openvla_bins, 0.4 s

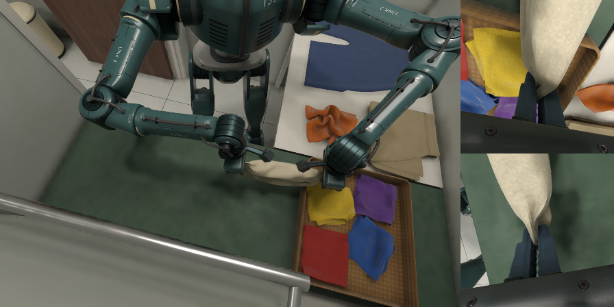R 31 33 645, 16 39 91, -14 92 -37, 5. L 289 74 643, 17 38 91, 20 -92 34, 4. Base. Camera 1530, 5 -36 -93

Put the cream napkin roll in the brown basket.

128 128 128 128 128 128 11 128 128 128 128 128 128 11 128 129 134
